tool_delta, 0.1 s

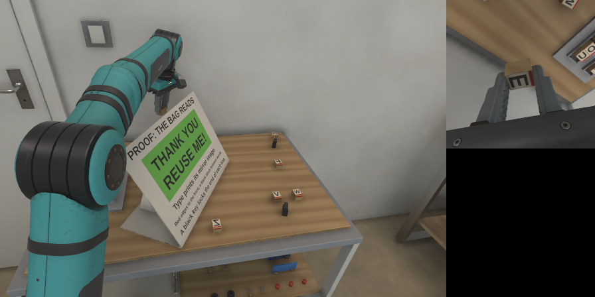R -203 419 871, -17 98 7, -44 -1 -90, 29. Camera 631, 3 56 83, 100 -5 0

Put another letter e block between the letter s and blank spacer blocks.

R476576538506501529491
